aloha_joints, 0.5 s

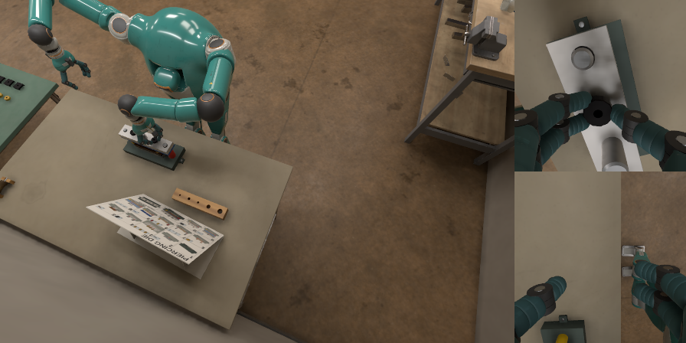R joints 72 116 -47 131 116 -88 -141, 290 -373 1069, 0 0 -100, -100 0 0, 62, tips 0 -40 145, 12 39 147, -12 39 147. L joints 107 49 -81 108 -79 83 61, 414 57 1000, 2 -1 -100, 94 -34 2, 16, tips 0 17 144, 12 -16 146, -12 -17 146. Torso joints 471. Base. Camera 780 714 1983, -36 -17 -92, -37 93 -2
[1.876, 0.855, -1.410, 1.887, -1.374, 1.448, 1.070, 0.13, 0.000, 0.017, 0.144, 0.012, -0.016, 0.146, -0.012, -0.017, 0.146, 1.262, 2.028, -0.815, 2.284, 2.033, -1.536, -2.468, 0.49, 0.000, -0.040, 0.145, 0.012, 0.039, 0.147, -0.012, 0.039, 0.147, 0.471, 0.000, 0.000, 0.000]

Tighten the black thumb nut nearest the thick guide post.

[1.812, 0.846, -1.324, 1.890, -1.406, 1.508, -0.095, 0.01, 0.000, -0.009, 0.132, 0.012, 0.005, 0.137, -0.012, 0.005, 0.137, 1.263, 2.030, -0.815, 2.285, 2.034, -1.535, -2.469, 0.50, 0.000, -0.040, 0.145, 0.012, 0.039, 0.147, -0.012, 0.039, 0.147, 0.471, 0.000, 0.000, 0.000]
